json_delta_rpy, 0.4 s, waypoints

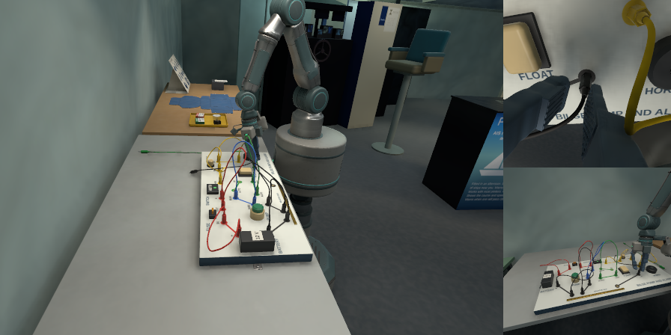R 217 276 76, -25 2 -97, -8 -100 0, 20. Base. Camera 5 1490 629, 17 -88 -44, -97 -22 7

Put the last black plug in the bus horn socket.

{"arm": {"position": {"x": 43.6, "y": 6.3, "z": 147.7}, "rotation": {"roll": 15.9, "pitch": -11.2, "yaw": -12.5}, "grip": 0.61}, "base": {"forward": 0.1, "left": -0.3, "turn_left": 0.0}}
